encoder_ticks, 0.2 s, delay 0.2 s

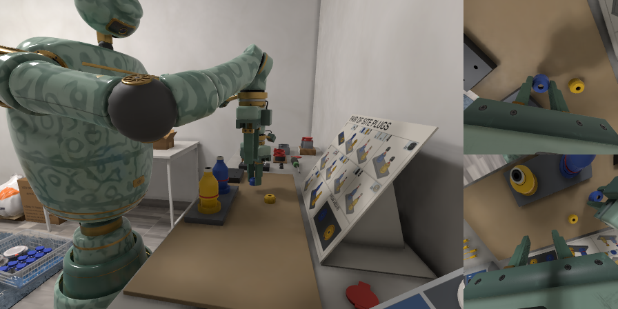R joints 88 17 -66 90 132 -141 -50, 515 -66 174, 0 0 -100, 13 99 0, 44. L joints 112 22 -122 95 119 -72 127, 507 111 53, 0 0 -100, 64 -77 0, 32. Torso joints 271. Camera 572 -614 303, -19 96 -22, 98 19 -1
3045,2246,1291,3073,3545,449,1478,44,3320,2298,655,3125,3407,1226,3498,32,271

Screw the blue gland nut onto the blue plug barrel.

2996,2202,1338,2966,3451,447,794,47,3439,2315,687,3191,3526,1145,3520,0,272
